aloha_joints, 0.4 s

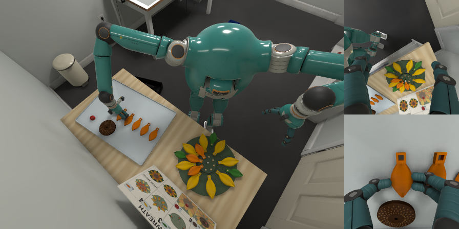R joints 76 117 -106 106 -76 42 111, 267 -583 785, 0 0 -100, 40 92 0, 37, tips 0 -28 128, 12 26 130, -12 27 130. L joints 120 86 -75 128 -64 93 90, 359 224 1058, 0 1 -100, 93 36 0, 126, tips 0 75 145, 12 -74 147, -12 -74 147. Torso joints 438. Base. Camera 651 -150 1711, -42 -10 -90, -13 99 -5
[2.090, 1.503, -1.307, 2.228, -1.111, 1.625, 1.576, 1.00, 0.000, 0.075, 0.145, 0.012, -0.074, 0.147, -0.012, -0.074, 0.147, 1.328, 2.039, -1.845, 1.857, -1.329, 0.725, 1.943, 0.29, 0.000, -0.028, 0.128, 0.012, 0.026, 0.130, -0.012, 0.027, 0.130, 0.438, 0.000, 0.000, 0.000]

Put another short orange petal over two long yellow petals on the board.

[2.091, 1.504, -1.306, 2.228, -1.110, 1.625, 1.576, 1.00, 0.000, 0.075, 0.145, 0.012, -0.074, 0.147, -0.012, -0.074, 0.147, 1.334, 2.061, -1.824, 1.872, -1.332, 0.755, 1.947, 0.17, 0.000, -0.026, 0.128, 0.012, 0.023, 0.130, -0.012, 0.024, 0.129, 0.438, 0.000, 0.000, 0.000]
